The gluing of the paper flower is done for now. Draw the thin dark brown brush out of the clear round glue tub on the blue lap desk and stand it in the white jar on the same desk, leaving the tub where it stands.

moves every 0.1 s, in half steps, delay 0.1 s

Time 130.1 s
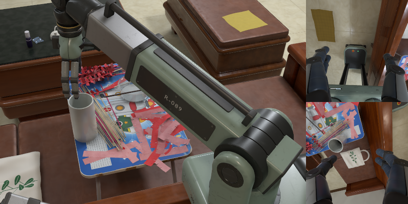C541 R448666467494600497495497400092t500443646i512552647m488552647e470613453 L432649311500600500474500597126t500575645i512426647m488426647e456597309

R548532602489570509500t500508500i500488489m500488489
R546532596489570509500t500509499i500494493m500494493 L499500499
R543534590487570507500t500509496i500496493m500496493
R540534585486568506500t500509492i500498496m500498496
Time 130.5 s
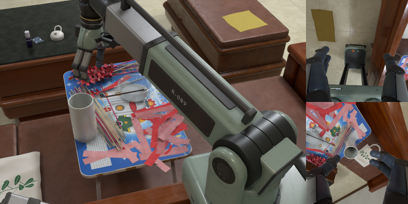C541 R456672484488599494458490410068t500452645i512537638m488537638e479617468 L432649311500600500474500597126t500575645i512426647m488426647e456597309

R537536579484568507500t500508491
R533536575483568506500t500505493
R530538569483568506500t500504494
R527538564482568504500t500502501i500498500m500498500
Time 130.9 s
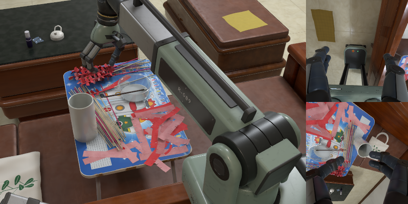C541 R462678497481598491428480434055t500462636i512534634m488534634e486622482 L432649311500600500474500597126t500575645i512426647m488426647e455597309

R524540558480566506500t500503502i500496499m500496499
R523540554479566504500t500500499i500500499m500500499
R519542549479566504500i500501500m500501500
R516542544477566503500
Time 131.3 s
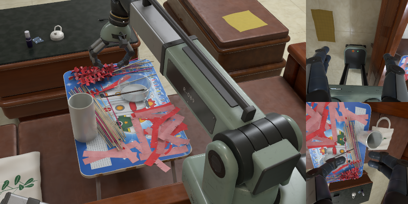C541 R466685508475596489409473468050t500465636i512532634m488532634e493629492 L432649311500600500474500597126t500575645i512426647m488426647e455597309

R513544538475566503500
R510544533475566503500i500501500m500501500
R507546527473566501500
R504546521473564501500
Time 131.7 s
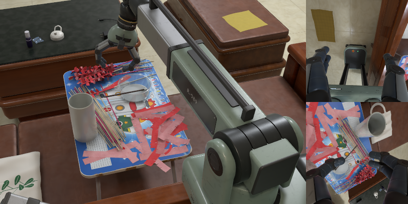C541 R468692514469594486405469507052t500464633i512534634m488534634e497636500 L432649311500600500474500597126t500575645i512426647m488426647e455597309

R501546516470562501500
R497546511470560501500
R496542507473554501500
R497536503477548500500
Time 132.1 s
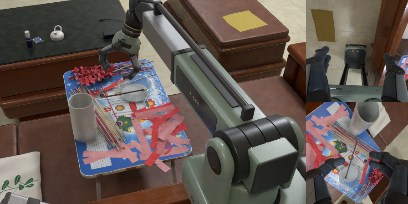C541 R468700518462591483415473545053t500464633i512535634m488535634e500644504 L432649311500600500474500597126t500575645i512426647m488426647e455597309

R497528500482538499500
R496522499486528500500
R497514497492518500500
hold
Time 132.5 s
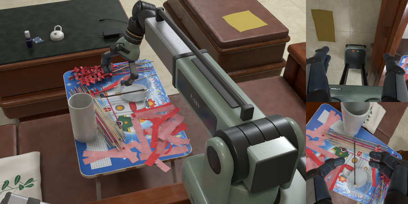C541 R468706518458589482428480566053t500464633i512535634m488535634e502650506 L432649311500600500474500597126t500575645i512426647m488426647e455597309

hold
R499496499500500500500
hold
hold
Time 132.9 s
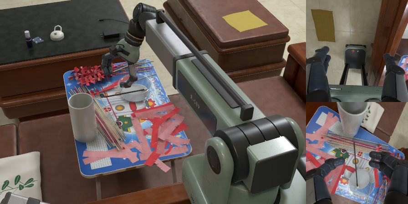C541 R467707518457589482431481570053t500464633i512535634m488535634e502651506 L432649311500600500474500597126t500575645i512426647m488426647e455597309

R497506497t500512497i500488497m500488497
R497518494
R494532494t500510497
R493542493t500505498i500493498m500493498
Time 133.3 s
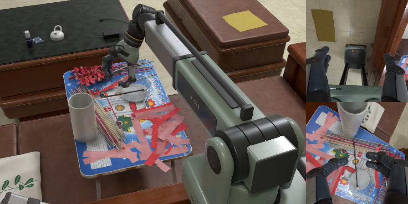C541 R467708518457589482431481569034t500474631i512525632m488525632e502652506 L432649311500600500474500597126t500575645i512426647m488426647e455597309

R489550492t500505499i500499499m500499499
R487552490t500508498i500497498m500497498
R486548492t500500499i500499499m500499499
R486540492t500503497i500494498m500494498
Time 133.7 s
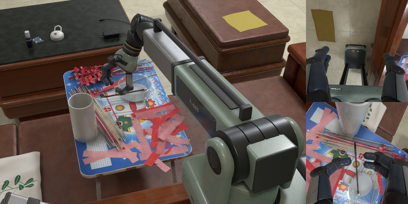C541 R465717517457589482431481569023t500481629i512521630m488521630e500658505 L432649311500600500474500597126t500575645i512426647m488426647e455597309

R487530493t500499501i500498501m500498501
R490522493t500502500i500498500m500498500
R493512496t500498502i500501501m500501501
Rt500499501
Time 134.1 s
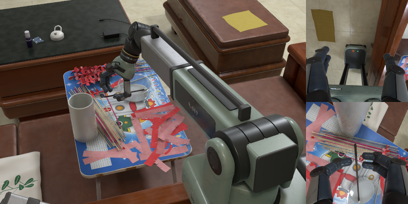C541 R463722516457589482431481569020t500481628i512518630m488518630e499663504 L432649311500600500474500597126t500575645i512426647m488426647e455597309

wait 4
R500496497
hold
hold
R500496497t500505500i500496500m500496500
hold
